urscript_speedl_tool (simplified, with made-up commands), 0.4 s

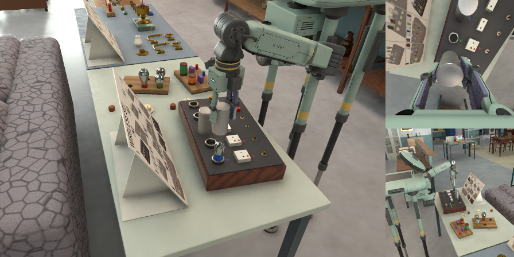R 101 494 735, 0 100 1, 84 -1 55, 45. Base. Camera 727, 2 60 80, 100 -3 0

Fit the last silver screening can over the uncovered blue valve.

speedl(in_tool([-0.039, -0.019, 0.154, 0.00, 0.00, 0.00]), a=5)
rq_move(183)
set_base([0.000, 0.000, 0.000])
